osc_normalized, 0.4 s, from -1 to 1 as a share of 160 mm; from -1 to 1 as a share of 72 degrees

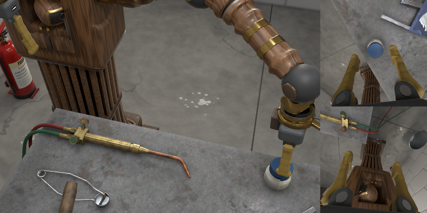R 360 58 245, 0 0 -100, 0 -100 0, 100. L 399 739 106, 2 14 -99, 98 -17 0, 78. Camera 914 596 761, -65 -20 -74, -28 96 -1

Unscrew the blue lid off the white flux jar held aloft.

[0.000, 0.000, 0.000, 0.000, 0.000, 0.000, -1.00, -0.002, -0.020, -0.158, 0.000, 0.000, 0.000, -0.56]
